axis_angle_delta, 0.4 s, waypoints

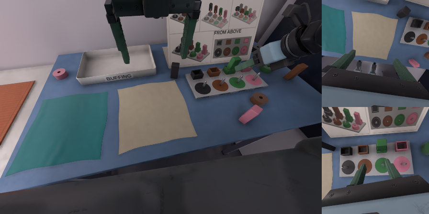R 509 -358 102, 52 10 -85, 21 -98 1, 55. L 431 -29 225, 0 0 -100, 0 -100 0, 110. Base. Camera 209 -10 363, 54 -7 -84, -14 -99 0

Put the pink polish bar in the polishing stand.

right position: -11.6 2.7 -0.1; rotation: -0.28 0.81 0.51 27.4; gripper: 6.1
left position: 0.0 0.0 0.0
